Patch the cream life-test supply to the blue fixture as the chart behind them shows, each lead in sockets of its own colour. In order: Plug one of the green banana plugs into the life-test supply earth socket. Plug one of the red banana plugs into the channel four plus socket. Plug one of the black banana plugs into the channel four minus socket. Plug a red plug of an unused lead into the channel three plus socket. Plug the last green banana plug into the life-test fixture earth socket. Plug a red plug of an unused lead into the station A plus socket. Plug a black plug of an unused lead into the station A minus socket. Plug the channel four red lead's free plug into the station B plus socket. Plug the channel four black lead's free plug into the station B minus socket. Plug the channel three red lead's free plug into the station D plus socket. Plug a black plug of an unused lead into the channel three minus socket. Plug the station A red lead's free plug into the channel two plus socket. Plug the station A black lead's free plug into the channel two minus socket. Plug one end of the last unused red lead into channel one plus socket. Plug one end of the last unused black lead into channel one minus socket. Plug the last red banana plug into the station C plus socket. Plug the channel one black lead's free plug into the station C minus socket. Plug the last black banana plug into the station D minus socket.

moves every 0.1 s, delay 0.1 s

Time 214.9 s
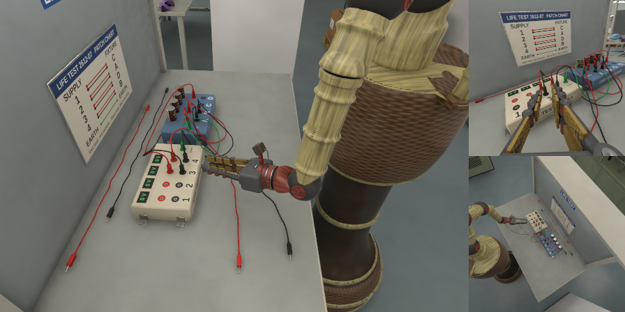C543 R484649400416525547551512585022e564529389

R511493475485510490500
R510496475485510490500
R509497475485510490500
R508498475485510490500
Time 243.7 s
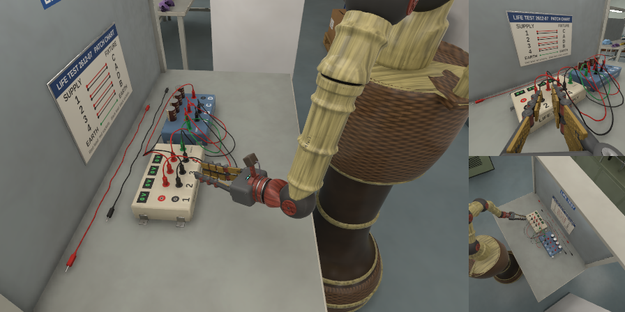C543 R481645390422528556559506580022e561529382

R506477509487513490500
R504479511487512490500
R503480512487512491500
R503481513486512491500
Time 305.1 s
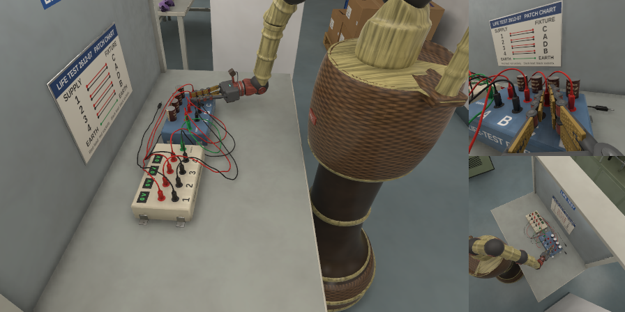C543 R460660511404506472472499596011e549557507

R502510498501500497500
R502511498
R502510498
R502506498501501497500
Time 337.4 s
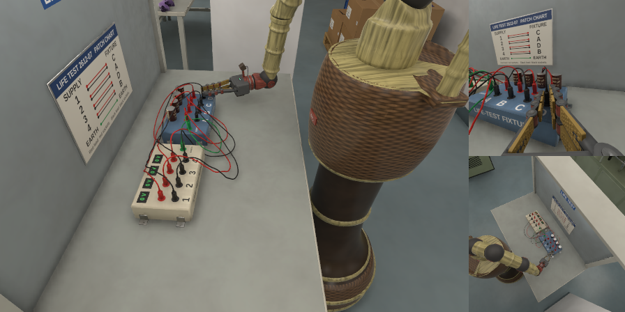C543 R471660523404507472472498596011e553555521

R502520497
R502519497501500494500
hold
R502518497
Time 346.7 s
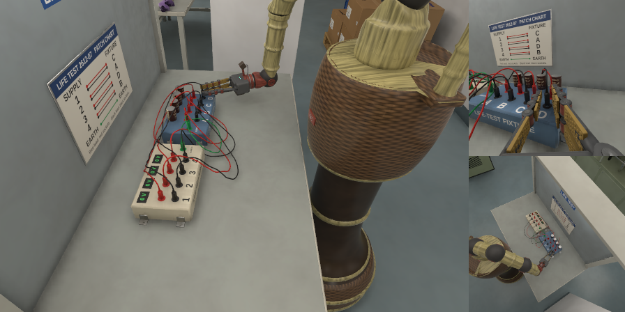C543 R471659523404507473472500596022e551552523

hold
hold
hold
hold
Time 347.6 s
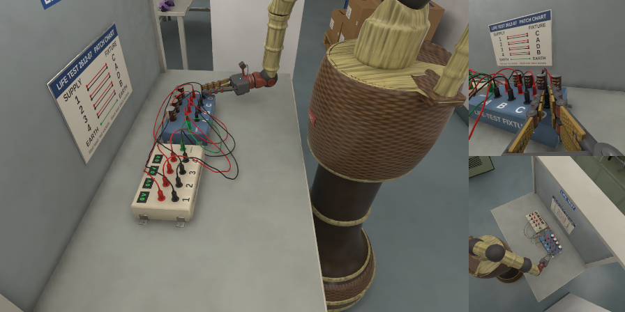C543 R471659523404507473472499596011e551552523

R501491500
R501488500499500502500
R501487500
R500489499
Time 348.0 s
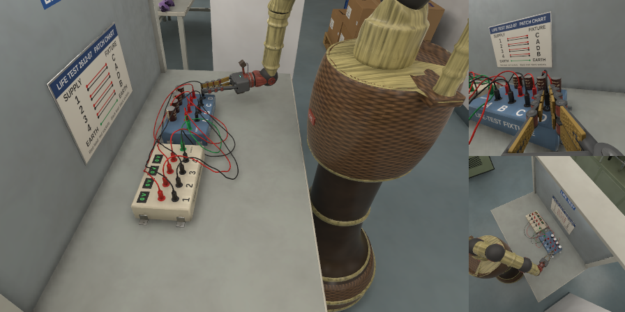C543 R471656524404506473473500596011e551550524

R500492499
R501493499
R501496499500499499500
hold
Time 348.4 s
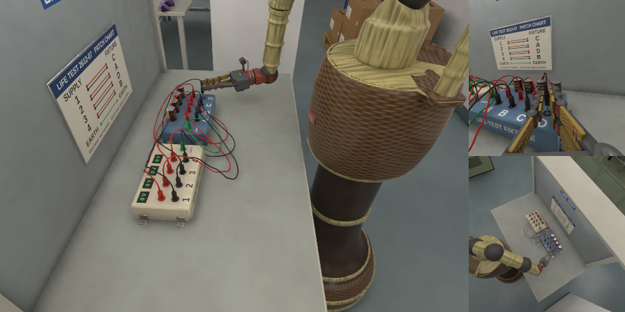C543 R471654524404506473473500596011e551548523

R501499499
hold
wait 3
R502499498501500500500
R502499498502500501500
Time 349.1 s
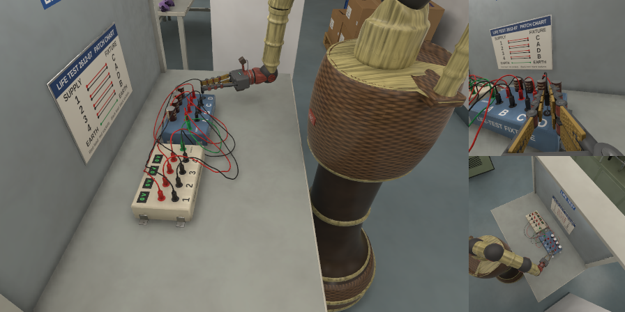C543 R471654524404507472472500596011e551547524

R502501499
R501503499
R501504499
R501503499
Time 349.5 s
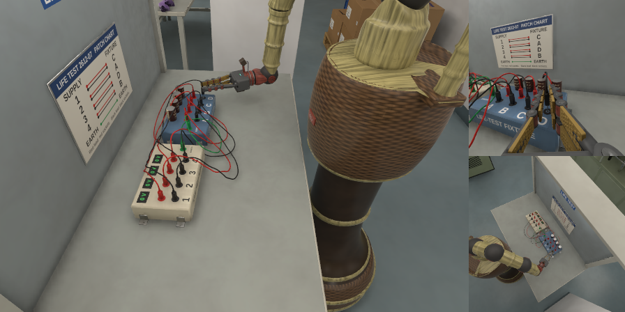C543 R471655523404507472472498596011e551549524

R501502499
R501502499
hold
hold
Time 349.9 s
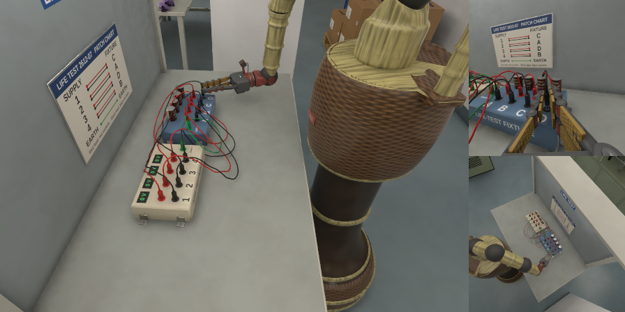C543 R471657523404506472472498596011e551551524

hold
R501503499500501499500
R501506499
R502508498501500498500
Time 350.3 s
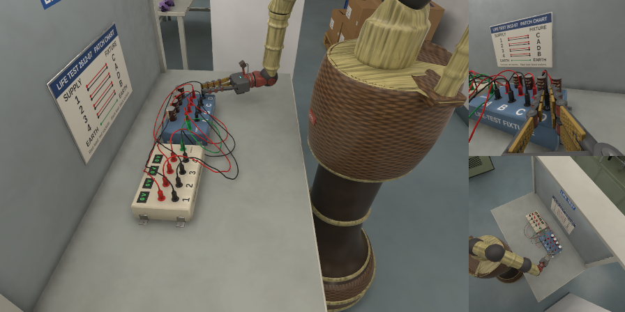C543 R471657523404506472472498596011e551551524

R502509498
R502510498
R502510498500500497500
R502511498
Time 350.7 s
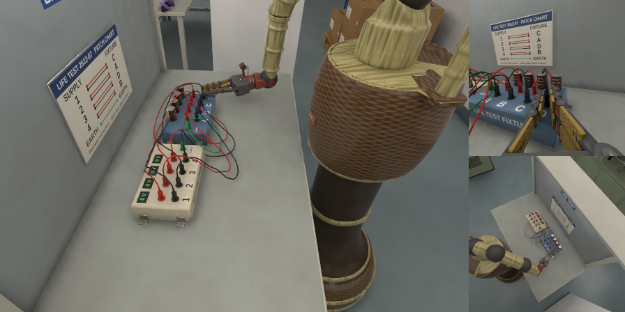C543 R471660523404506472472498596011e551554524

R502513497501501495500
hold
R502512497500501495500
R502508498499500496500
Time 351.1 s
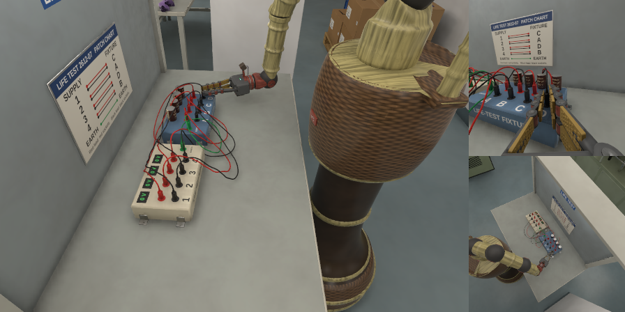C543 R471660523404506472472497596011e551554523

R502504498499500498500
R502501499
R502498499500500499500
hold
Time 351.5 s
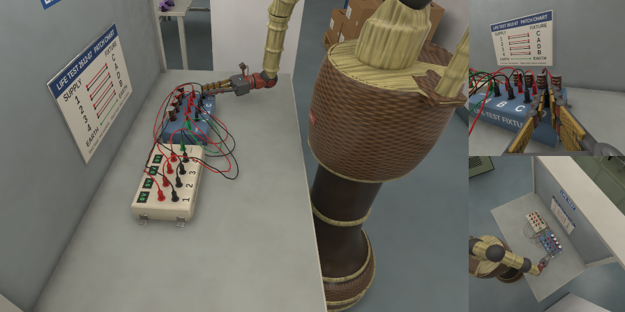C543 R471660523404506472472498596011e551554524

R502497499
R502497499500501500500
hold
hold
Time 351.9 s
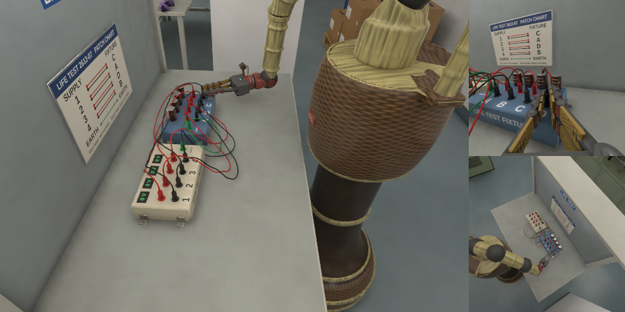C543 R471660523404506473473498596011e551553524

R502498499500499500515
hold
R502499499
hold
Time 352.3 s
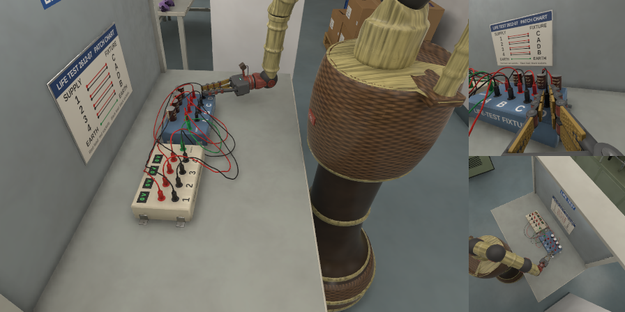C543 R471660523404506472472498596011e551553524

hold
R503498499
R509497501
R517495503
R528490507
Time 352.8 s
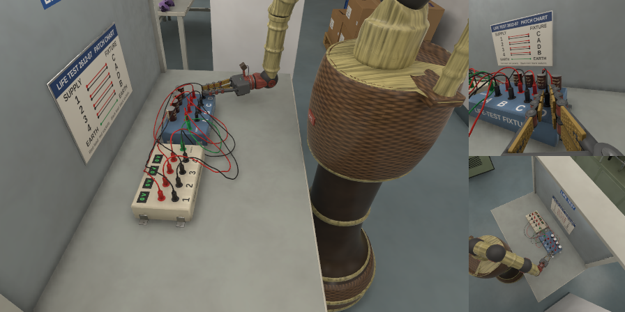C543 R473659524404506472472498596015e552553524

R533484509500500499500
R536476509502500494500
R534470508503500489500
R522476505
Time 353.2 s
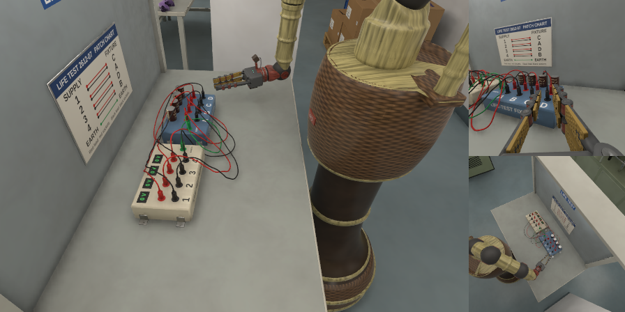C543 R486652528404512473473498596026e561544529

R509490500501499497500
R500500499500499499500
hold
R502496500500500499540
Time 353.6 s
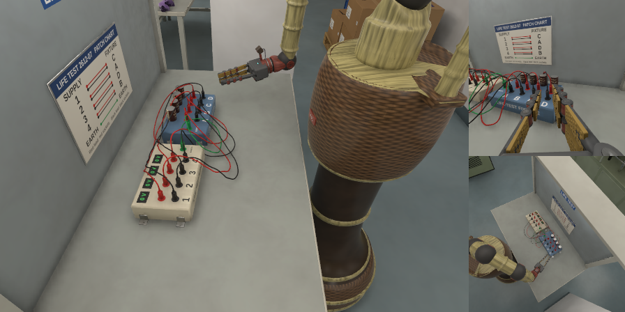C543 R490649529405518473472498596026e565534529

R513481502502500493540e506467503
R523465505504500486540
R526456508506500483540
R525460504505500482540
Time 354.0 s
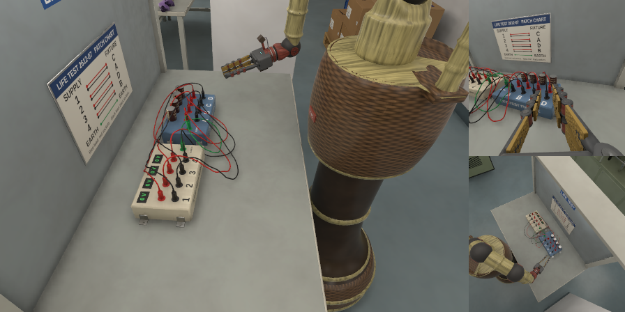C543 R496639531408531475473498596026e568520529

R520460504505500484540
R517463504504499486540
R515467504503499488540
R513471504502499491540
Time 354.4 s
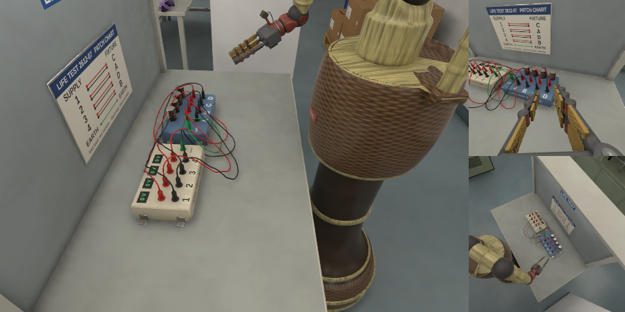C543 R503626532416550478473498596034e573491521

R510477502501499495540
R507483501500500498540
R504489501500500499540
R502495500500500500540
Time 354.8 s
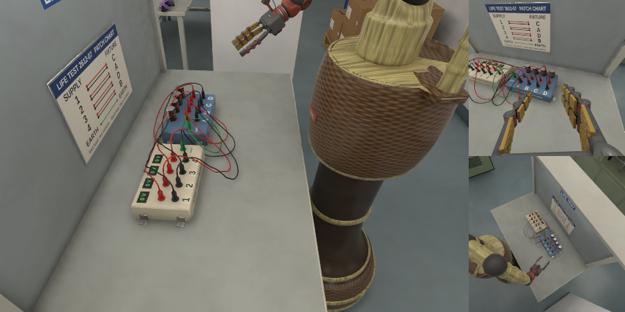C543 R507616534421558479473499596073e577479515

R501498499500499500540
R501499498500500500540
R501498499500500500537
hold
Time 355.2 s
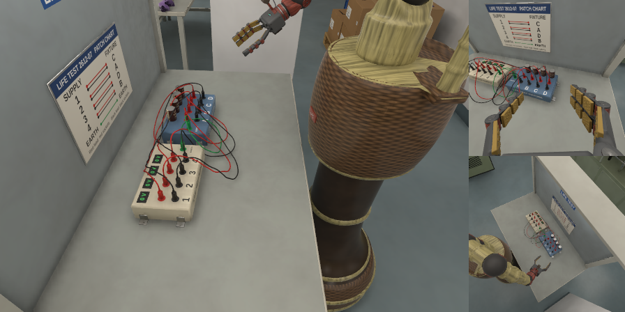C543 R507616534421558478472498596104e577478514

hold
R501498499
hold
hold
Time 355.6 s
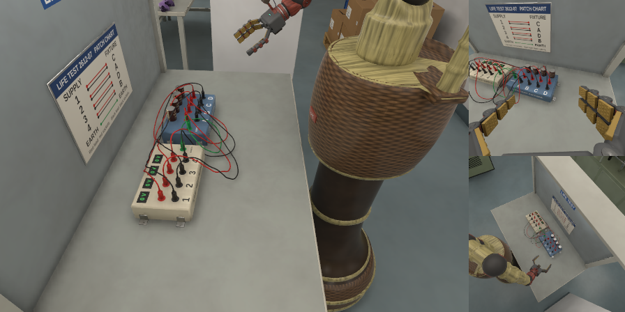C543 R507616534421558478472499596132e577478514

hold
hold
hold
hold
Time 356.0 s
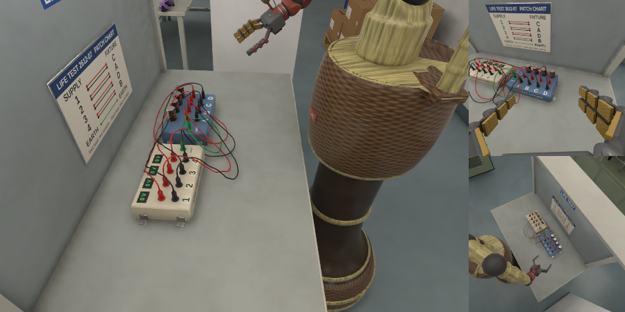C543 R507616534421558478472499596132e577478514

hold
hold
hold
hold
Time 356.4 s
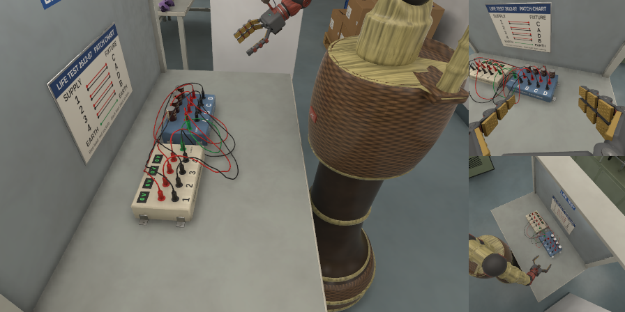C543 R507616534421558478472499596132e577478514

done
